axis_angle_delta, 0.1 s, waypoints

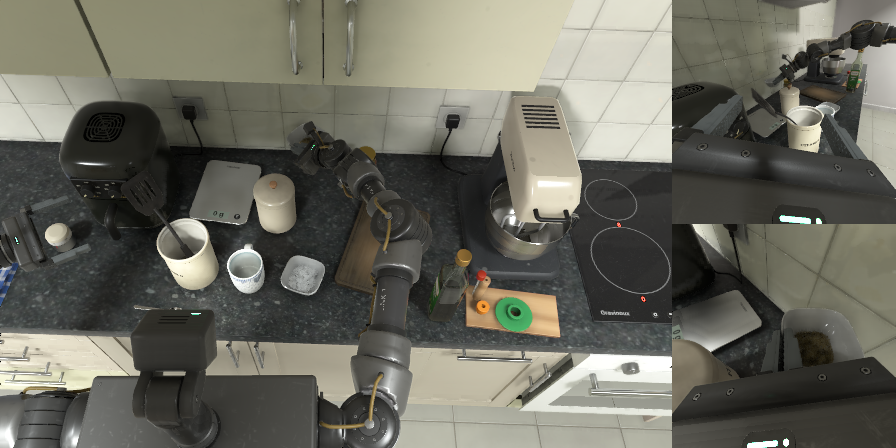R 842 -109 152, 63 58 -52, 76 -58 27, 4. L 493 352 298, 51 -86 -7, -83 -47 -30, 110. Base. Camera -113 -193 1223, 55 -2 -84, -1 -100 2

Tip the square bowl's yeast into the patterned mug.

right position: -2.3 0.1 2.9; rotation: 0.21 0.48 -0.85 4.1; gripper: 0.0
left position: 0.0 -0.1 0.0; rotation: 0.82 -0.40 0.40 0.1
base: 0.0 0.0 0.0
